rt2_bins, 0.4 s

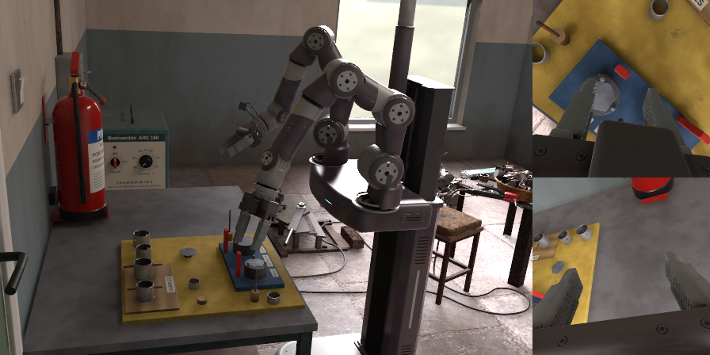R 401 -242 233, 83 20 -52, 13 -98 -17, 94. L 422 203 116, 35 21 -91, 53 -85 0, 56. Base. Camera 740 1513 760, -25 -91 -33, -97 25 5

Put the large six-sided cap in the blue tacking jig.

0 128 128 128 128 128 128 0 175 76 133 132 125 153 66 128 128 128
